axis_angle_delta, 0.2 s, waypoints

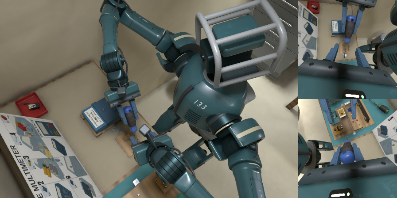R 350 -8 260, -7 64 -77, 100 10 -1, 33. L 346 80 285, 1 -71 -71, -100 -1 0, 52. Base. Camera 496 310 970, -29 -44 -85, -91 41 10

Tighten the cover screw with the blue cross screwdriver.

right position: 1.0 -4.0 -0.6; rotation: -0.35 -0.13 0.93 22.1; gripper: 0.0
left position: 0.1 1.0 1.0; rotation: 0.16 0.40 -0.90 0.5
base: 0.0 0.0 0.0
